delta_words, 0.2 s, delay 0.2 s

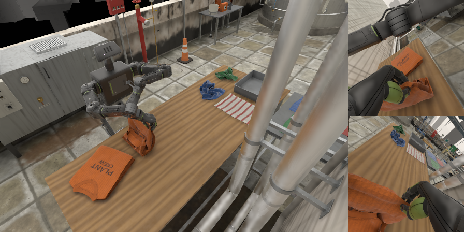R -194 903 862, -6 100 -4, 87 7 48, 3, tips 18 40 124, 25 57 126, 4 58 126, -13 52 122, -28 52 109. L -334 903 1013, -5 100 -6, 54 8 84, 3, tips 15 -44 122, 21 -61 126, 4 -63 125, -12 -58 122, -27 -57 109. Base. Camera 1113, -3 68 73, 100 4 0

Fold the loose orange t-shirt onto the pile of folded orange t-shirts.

R left 27 up 37 near 27 tipaway 0 close 3t501528487i495482492m500490495r501499500l500500500 L left 27 up 36 near 27 tipaway 0 close 3t503478489i499517494m501510496r500502499l500500500 B500500500
